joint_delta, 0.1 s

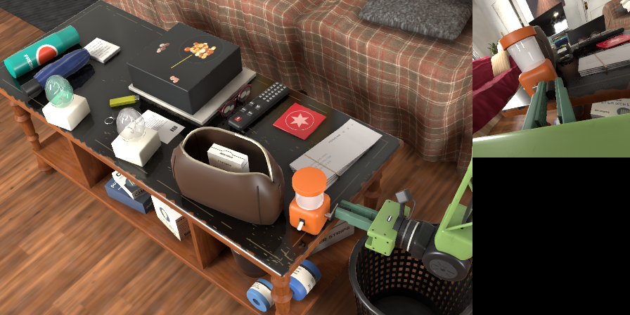R joints 3 70 103 -6 -84 -170, 1065 -21 44, 100 6 0, 6 -98 -17, 15. Torso joints 377. Camera 717 704 1074, 44 -53 -73, -83 -56 -9

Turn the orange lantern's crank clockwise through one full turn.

R500501499500503551498
